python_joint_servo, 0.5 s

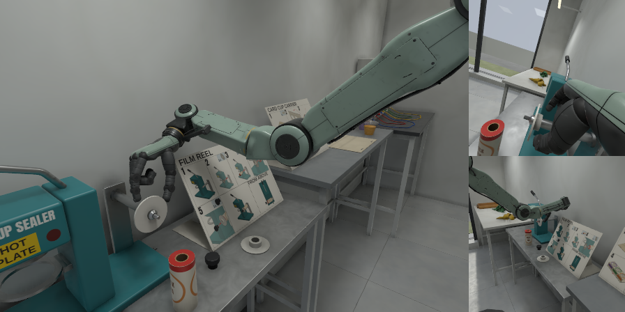R joints -9 41 59 62 -101 -62, 622 293 993, -34 34 -87, 6 94 35, 38, tips 20 16 149, 20 95 150, 8 53 89, -14 48 79. Torso joints 687. Base. Camera 49 597 1297, 66 -69 -32, -73 -69 -1
arm.servo_j([-0.157, 0.722, 1.024, 1.078, -1.761, -1.076])
arm.gripper.move(0.038)
arm.move_thumb(0.020, 0.016, 0.149)
arm.move_index(0.020, 0.095, 0.150)
arm.move_middle(0.008, 0.053, 0.089)
arm.move_ring(-0.014, 0.048, 0.079)
torso.move(0.687)
base.move(0.000, 0.000, 0.000)

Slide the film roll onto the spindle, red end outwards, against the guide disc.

arm.servo_j([-0.030, 0.491, 1.406, 1.060, -1.638, -0.642])
arm.move_thumb(0.019, 0.016, 0.149)
arm.move_index(0.019, 0.095, 0.150)
arm.move_middle(0.008, 0.052, 0.089)
arm.move_ring(-0.014, 0.048, 0.080)
